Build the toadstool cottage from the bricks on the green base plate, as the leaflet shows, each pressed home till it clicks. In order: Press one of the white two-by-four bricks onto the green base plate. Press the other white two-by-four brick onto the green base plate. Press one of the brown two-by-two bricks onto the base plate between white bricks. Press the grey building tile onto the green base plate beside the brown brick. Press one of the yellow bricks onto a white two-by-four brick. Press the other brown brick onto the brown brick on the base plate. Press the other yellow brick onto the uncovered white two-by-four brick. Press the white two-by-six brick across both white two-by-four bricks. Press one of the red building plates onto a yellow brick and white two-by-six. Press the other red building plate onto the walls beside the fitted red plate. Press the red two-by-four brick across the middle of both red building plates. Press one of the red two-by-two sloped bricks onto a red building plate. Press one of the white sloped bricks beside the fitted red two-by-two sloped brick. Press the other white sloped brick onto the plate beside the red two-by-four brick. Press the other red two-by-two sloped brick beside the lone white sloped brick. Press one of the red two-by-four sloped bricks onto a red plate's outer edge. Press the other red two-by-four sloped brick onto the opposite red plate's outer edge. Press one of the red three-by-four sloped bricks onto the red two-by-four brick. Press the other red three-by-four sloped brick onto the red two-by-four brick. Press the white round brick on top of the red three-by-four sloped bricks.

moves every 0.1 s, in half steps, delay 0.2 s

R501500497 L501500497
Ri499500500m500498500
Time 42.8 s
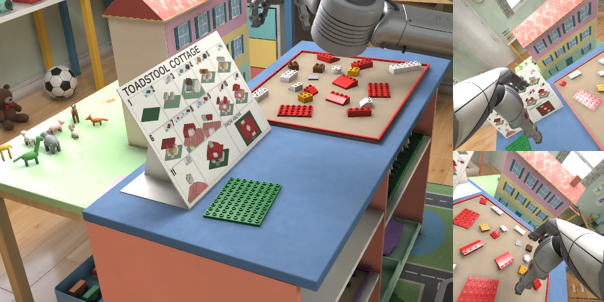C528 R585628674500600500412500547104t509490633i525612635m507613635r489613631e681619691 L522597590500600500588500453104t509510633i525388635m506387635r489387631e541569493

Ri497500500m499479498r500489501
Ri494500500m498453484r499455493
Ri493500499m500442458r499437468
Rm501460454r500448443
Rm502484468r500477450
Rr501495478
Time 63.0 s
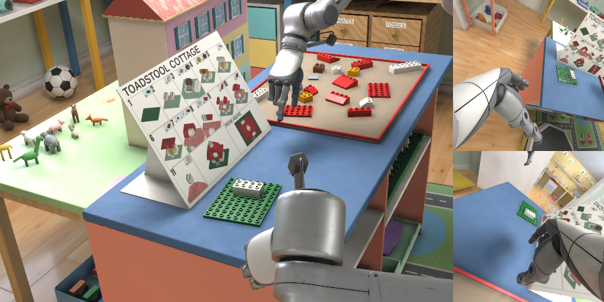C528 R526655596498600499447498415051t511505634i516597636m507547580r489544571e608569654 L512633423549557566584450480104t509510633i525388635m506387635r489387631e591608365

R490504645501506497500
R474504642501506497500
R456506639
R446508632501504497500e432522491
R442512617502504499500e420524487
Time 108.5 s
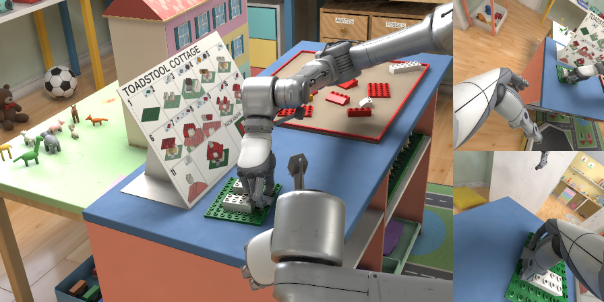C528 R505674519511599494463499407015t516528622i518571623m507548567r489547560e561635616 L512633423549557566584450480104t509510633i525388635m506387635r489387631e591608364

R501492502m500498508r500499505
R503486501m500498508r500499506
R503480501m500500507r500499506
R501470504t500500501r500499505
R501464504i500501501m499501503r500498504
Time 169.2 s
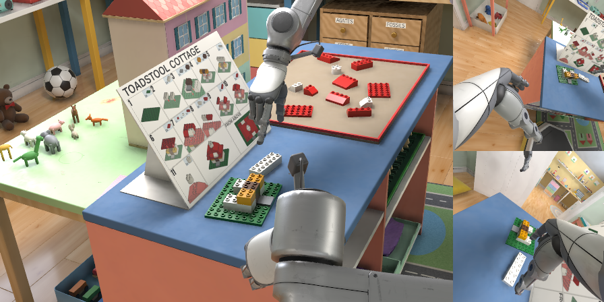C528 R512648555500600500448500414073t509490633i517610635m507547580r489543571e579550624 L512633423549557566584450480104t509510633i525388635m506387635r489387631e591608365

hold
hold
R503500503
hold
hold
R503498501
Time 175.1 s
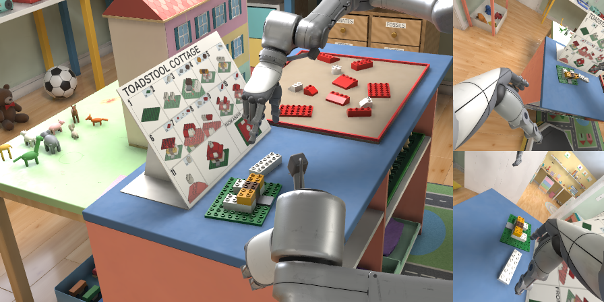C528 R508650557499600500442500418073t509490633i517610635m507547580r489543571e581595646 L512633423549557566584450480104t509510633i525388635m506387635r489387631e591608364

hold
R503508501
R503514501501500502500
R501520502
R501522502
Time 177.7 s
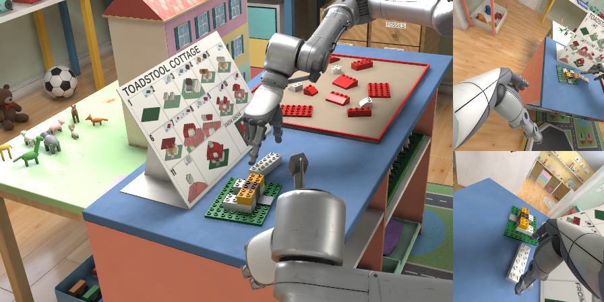C528 R508664556501600499437500422073t509490633i517610635m507547580r489543571e580604645 L512633423549557566584450480104t509510633i525388635m506387635r489387631e591608365

R503524501t501507501i500495501
R503516503
Rt501504500i500496500
R501504502t500504501i500496501
R501504502t500516502i500483503m500500498r500500497
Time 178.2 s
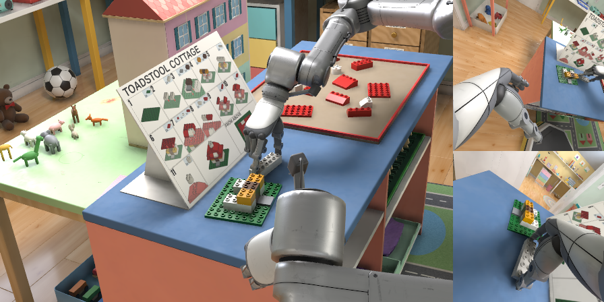C528 R508671556500600500436500423065t510496634i517606636m507547580r489543571e580609645 L512633423549557566584450480104t509510633i525388635m506387635r489387631e591608365

R501504502t501529501i501471502m500500496
Rt501534501i501467501r500500497
Rt501534500m500500497r500500497
Rt501534500m500500497r500500497
Rt501534500m500500497r500500497
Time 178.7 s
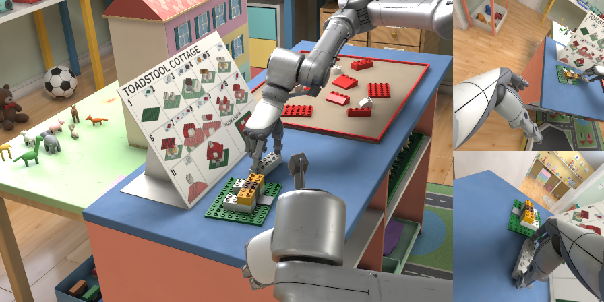C528 R508672556500600500436500423062t510497634i517603637m507547576r489543569e580609645 L512633423549557566584450480104t509510633i525388635m506387635r489387631e591608365

R503502503t501534500m500500497r500501497
R503488503t501534500m500500497r500501497
R501470502t501534500m500500497r500501497
R496446493500496500500t501534500m500500497
R491434480500492500500t501534500m500501497r500501498e470462485
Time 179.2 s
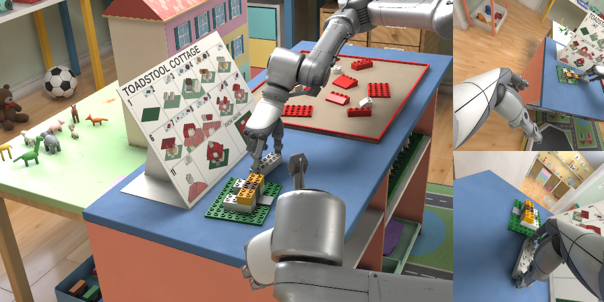C528 R508671557500600500436500423062t510497634i517603637m507547572r489544564e581608645 L512633423549557566584450480104t509510633i525388635m506387635r489387631e591608365

R476434453500486500500t501534500
R461446429500480500500t501534500m500501499r500501499
R451468411500476500500t501534500r500501499
R447486406500476500500t501534500
R452500415498478501500t501534500
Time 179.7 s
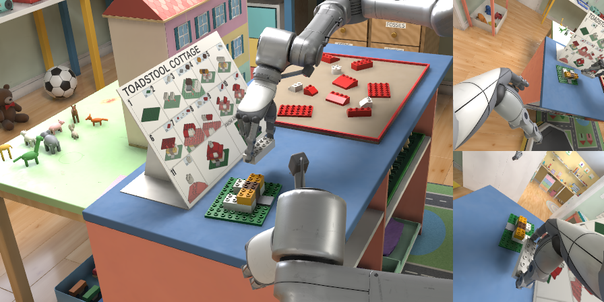C528 R503656547500600500444500417062t510497634i517603637m507548568r489546561e572601639 L512633423549557566584450480104t509510633i525388635m506387635r489387631e591608364

R461504429499482503500t500534500
R472510448499488503500t500534500
R480512465500492500500t500534500
R490514482t500534500
R498514494499500503500t500534500
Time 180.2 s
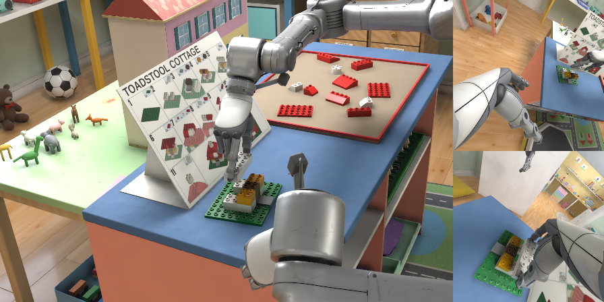C528 R491655527500600500459500409062t510497634i517603637m507548568r489546560e555605621 L512633423549557566584450480104t509510633i525388635m506387635r489387631e591608364

R501512502t500534500
Rt500534500
Rt500534500
R503502501t500534500
Rt500534500
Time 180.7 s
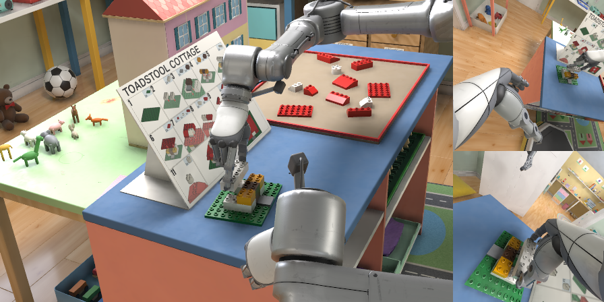C528 R490658524500600499461500408062t510497634i517603637m507548568r489546560e553607619 L512633423549557566584450480104t509510633i525388635m506387635r489387631e591608364

Rt500534500
Rt500534500
R505506503t500534500
R505512503t500534500
R505520503t500534500
R503526501t500534500
R504524501t500534500
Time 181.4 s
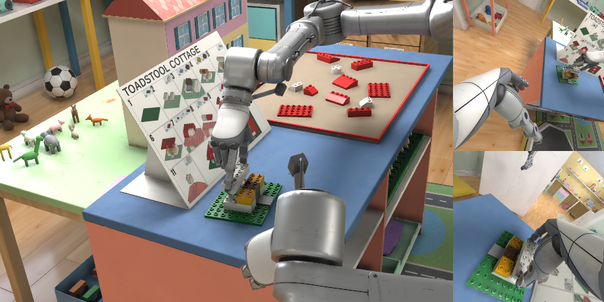C528 R490659524500600500460499408062t510497634i517603637m507548568r489546560e553608619 L512633423549557566584450480104t509510633i525388635m506387635r489387631e591608364

R504516501t500534500
R504508501t500534500
Rt500534500
Rt500534500
Rt500534500
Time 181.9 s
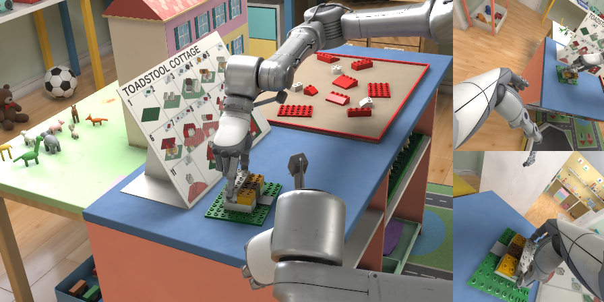C528 R491663524500600499460499408062t510497634i517603637m507548568r489546560e554610619 L512633423549557566584450480104t509510633i525388635m506387635r489387631e591608364

Rt500534500
Rt500534500
Rt500534500
R503502503t500534500i501469500
R503504503t500534500
R501506502t500534500
R501508502t500534500
R503510501t500534500
R503514503t500534500
R503518503t500535500
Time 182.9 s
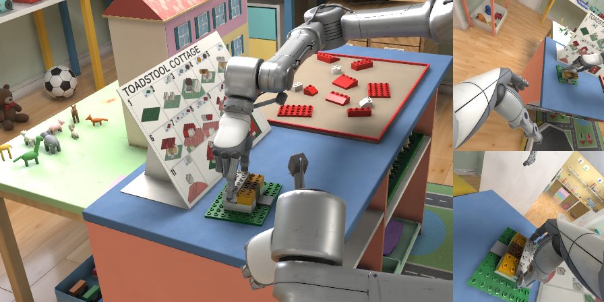C528 R490664524500600499461499408062t510497634i517603636m507548568r489546560e554611618 L512633423549557566584450480104t509510633i525388635m506387635r489387631e591608364

R503522503t500535500
R503526503t500534500
R503530503t500535500
Rt500535500
Rt501534500i501468500
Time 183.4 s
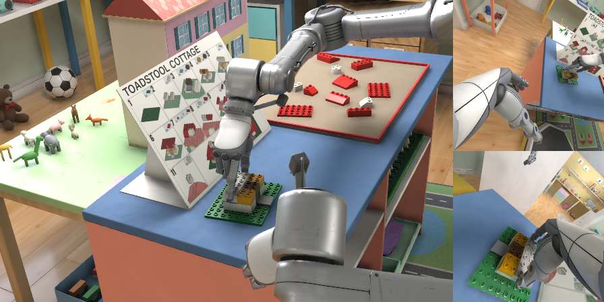C528 R491665524499600499461499408062t510497634i517603636m507548568r489546560e554612618 L512633423549557566584450480104t509510633i525388635m506387635r489387631e591608365

R503524503t501534500
Rt501534500
Rt501526501i501477501
R504516505t500509501i500492501
R504508505t500501500i500501500
R501502504t500499500
R501496504i500500501e493490492
Rt500500501i500500501
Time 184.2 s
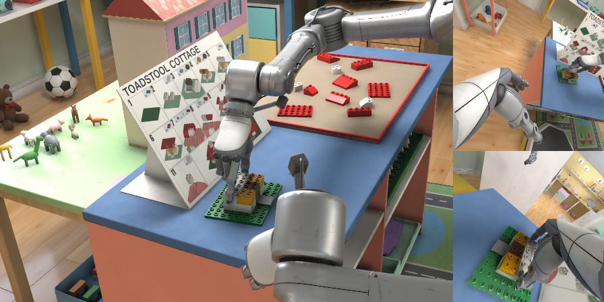C528 R491666524499600500461499408064t510496634i516604636m507548568r489546560e554612618 L512633423549557566584450480104t509510633i525388635m506387635r489387631e591608365

R503496503t499498500i500501500
R503496501t499496500i500504499m500499504r500499503
R503494501t499496499i500507498m500499507r500499506
R503488501m500498508r500499507
R503482501t500499500m500500507r500499506
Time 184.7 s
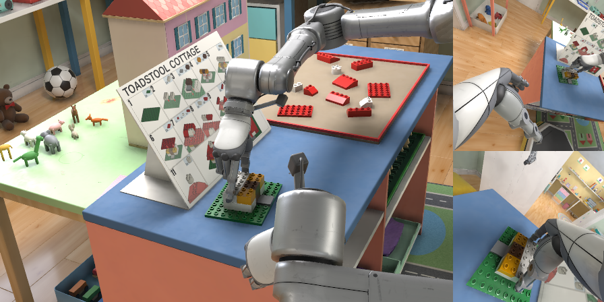C528 R491665524500600500460500408069t509492634i516606636m507548569r489546561e554610619 L512633423549557566584450480104t509510633i525388635m506387635r489387631e591608364

R501472502m500500505r500499505
R501464502r500499504
R503466501
R503474503m500500501
R503486503
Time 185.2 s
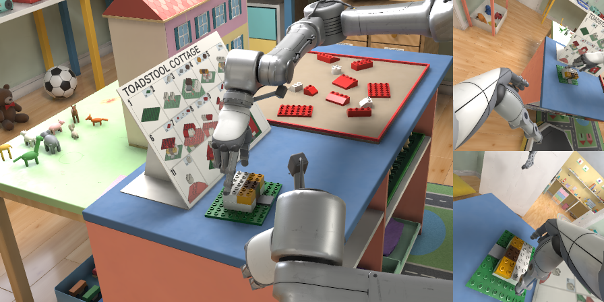C528 R490659524500600499461499408074t509490633i516612634m507547579r489544570e553607619 L512633423549557566584450480104t509510633i525388635m506387635r489387631e591608364

hold
hold
R501502502
hold
Re494536483
Re499570477
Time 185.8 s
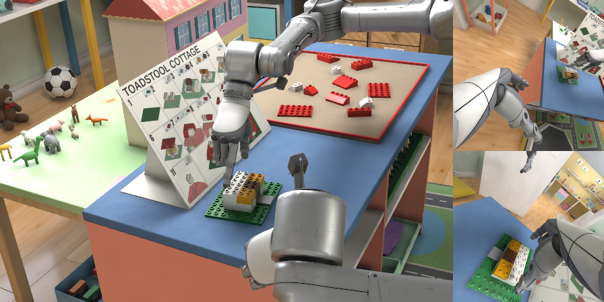C528 R491655524500600500461499408074t509490633i516612634m507547580r489544571e553605619 L512633423549557566584450480104t509510633i525388635m506387635r489387631e591608364

R503502501e500588468
Re500586462
Re501588453
Re503588446
Re502578442
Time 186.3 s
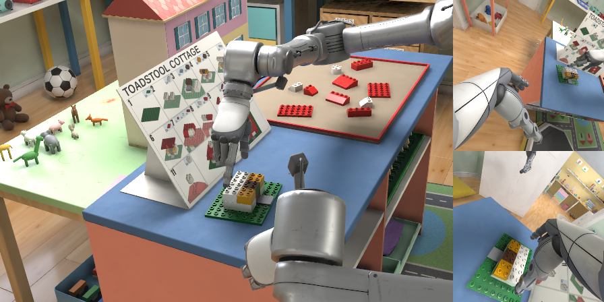C528 R491655524500600499460499408074t509490633i516612634m507547580r489544571e555621616 L512633423549557566584450480104t509510633i525388635m506387635r489387631e591608364

Re498548456
R503502501
hold
hold
hold
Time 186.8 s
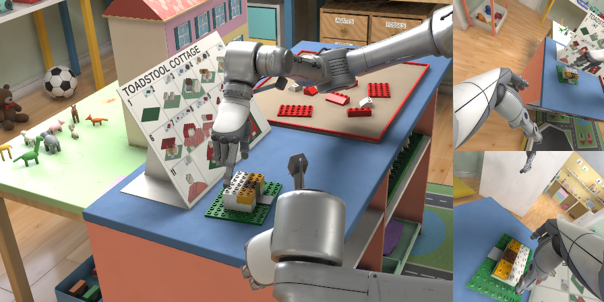C528 R491655524500600499460499408074t509490633i516612634m507547580r489544571e557637608 L512633423549557566584450480104t509510633i525388635m506387635r489387631e591608364

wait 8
R511498520500502500500
R522494539500506500500t500504501i500498501
R534494562500512500500t501507501i500495501
R544498580499516498500t501510501i500492501
R555500602499522498500t502510500i500491500
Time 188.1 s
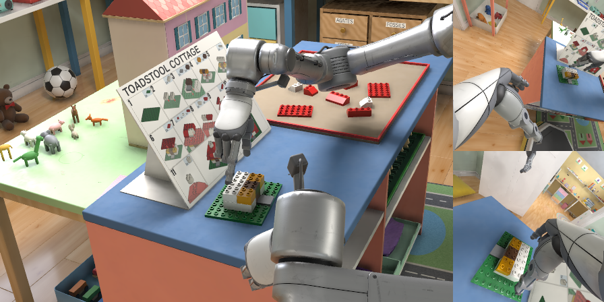C528 R492655527500600500459500409073t509490633i516612634m507547580r489544571e559636611 L512633423549557566584450480104t509510633i525388635m506387635r489387631e591608364

R565500617499526498500t501509500i500490500
R568500625499528498500t500502500i500495500
R568502627499530498500t500503500i500496500e599494581
R568504625499532496500t500505500i500494501m500500499r500500499e605490574
R568504627499534496500t500499500i500499500m500501500r500499500e612482570
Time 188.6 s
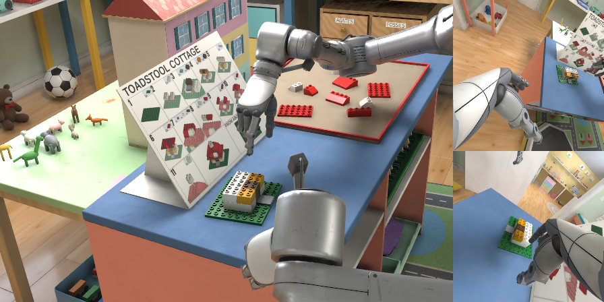C528 R506654553500600499441499419052t511504634i516598635m507547580r489544571e579637633 L512633423549557566584450480104t509510633i525388635m506387635r489387631e591608364

R568502627499534498500t500501500i500500499e617474564
R570502626501534497500t500506500i501493500m500500499r500500499e620472555
R573502623501534497500t500499500i500501500m500499500r500501500e622474541
R575504622499536498500t500499500i500500501e626480529
R581504620499536498500i500504500m500500501r500500501e626492517
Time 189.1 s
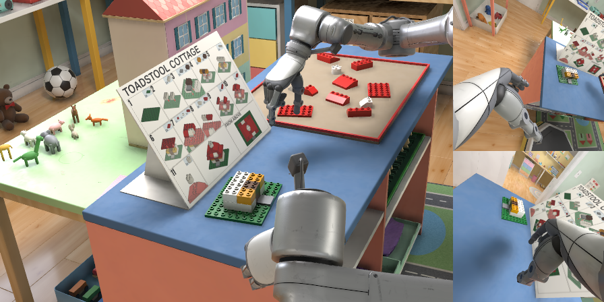C528 R524654585500600498420499440047t511507634i516593635m507547580r489543571e612632652 L512633423549557566584450480104t509510633i525388635m506387635r489387631e591608365

R584504617499538496500e621502503
R589504613499536496500e619510491
R592504610501536497500e616514482
R598504604501536497500
R604504600499534498500
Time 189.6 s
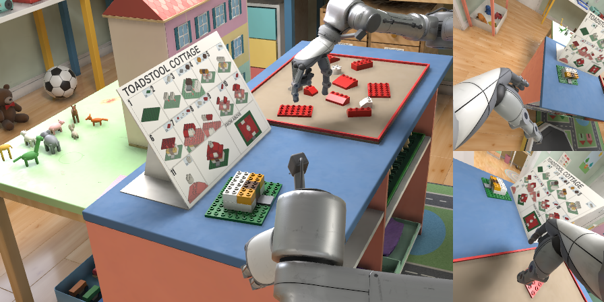C528 R544653615500600496405499468049t511506634i517595636m507547580r489544571e647632655 L512633423549557566584450480104t509510633i525388635m506387635r489387631e591608365

R610504596499532498500
R614506593499532498500
R618506587499530498500
R616510581499528498500
R607514572499524498500
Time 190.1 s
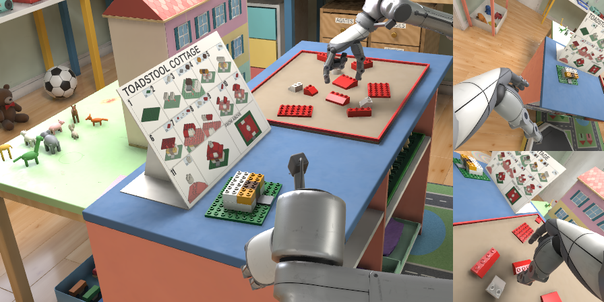C528 R570653640499600495400499497049t511506634i517595636m507547580r489544571e679636644 L512633423549557566584450480104t509510633i525388635m506387635r489387631e591608365

R592518560499520498500
R570524544499514498500e540508461
R548526530501510497500
R525526517
R511522507
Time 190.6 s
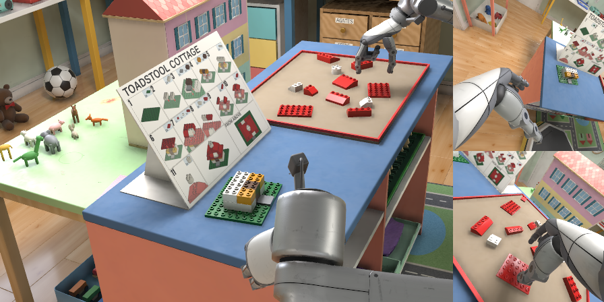C528 R595656656498600495401499516049t511506634i517595636m507547580r489544571e699638629 L512633423549557566584450480104t509510633i525388635m506387635r489387631e591608365

R503516503
hold
hold
R503504501
hold
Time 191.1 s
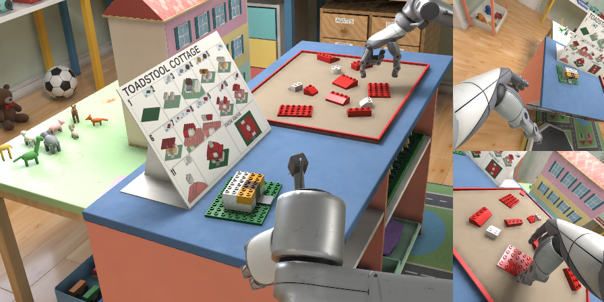C528 R598660657499600495402500518049t511506634i517595636m507547580r489544571e700639626 L512633423549557566584450480104t509510633i525388635m506387635r489387631e591608365

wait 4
R501504502
hold
hold
hold
R504530501498502501500
R504556501
R504558501498502501500
R503542501
R503526501
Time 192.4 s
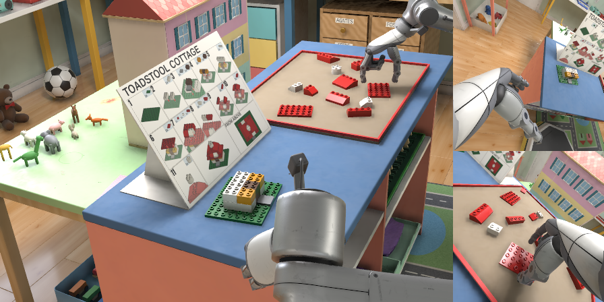C528 R598666657499600495402500519049t511506634i517595636m507547580r489544571e701642624 L512633423549557566584450480104t509510633i525388635m506387635r489387631e591608365

R501514502t500499500i500499500
R501510502t501502498i500496496
R503514501
R503516501t501504498i500495495
R503518501t502508495i500495495
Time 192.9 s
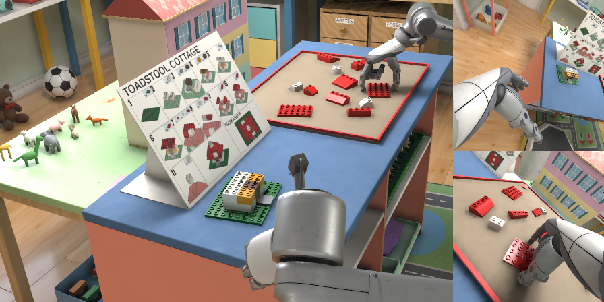C528 R598671657499600495402500520049t511506634i517594635m507547580r489544571e701645622 L512633423549557566584450480104t509510633i525388635m506387635r489387631e591608365

R501518502i500495495
Rt502508495i500496495
Rt501506496i499499499
Rt500505501i500496501m500500499r500500499
Rt500505501i501494501m500500497r500500497
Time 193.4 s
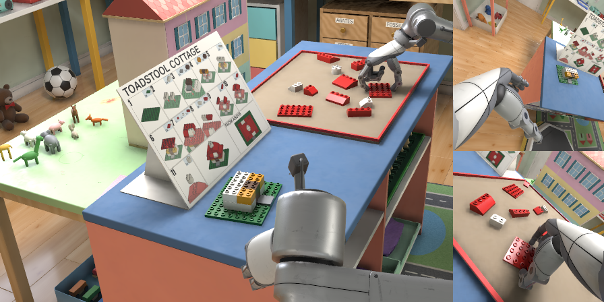C528 R599673657500600494402501520039t513512628i517586626m507547580r489544571e700645622 L512633423549557566584450480104t509510633i525388635m506387635r489387631e591608365

Rt500506501i501492499m500500496
Rt500507499r500500497
R503502503t500507499m500500497r500501497
R503492503t500507500i501495499
R501476502t501507499m500500498
